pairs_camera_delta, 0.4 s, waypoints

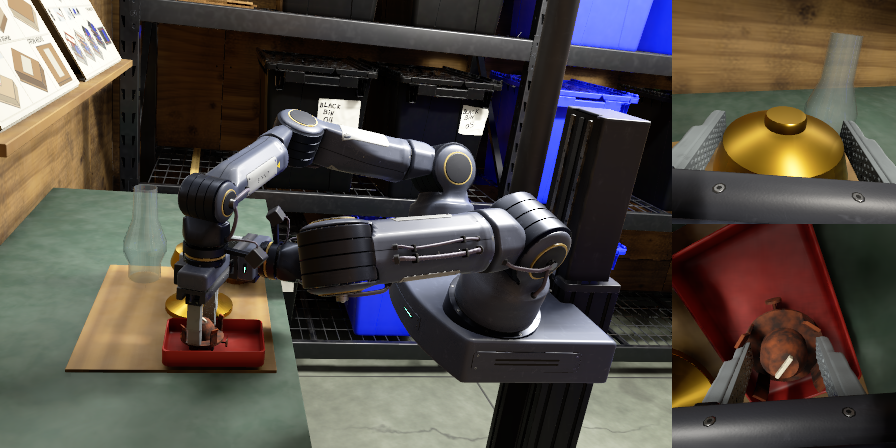R -219 171 1032, -11 94 32, -17 30 -94, 54. L -249 45 1149, -98 -13 16, 20 -30 93, 99. Camera 561, 11 -94 -32

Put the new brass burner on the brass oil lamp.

R: position x=+11 y=-114 z=-29 rotation rx=-0.4 ry=+3.2 rz=+1.0 | L: position x=+0 y=+1 z=+0 rotation rx=+0.0 ry=+0.0 rz=-0.1 grip=-10
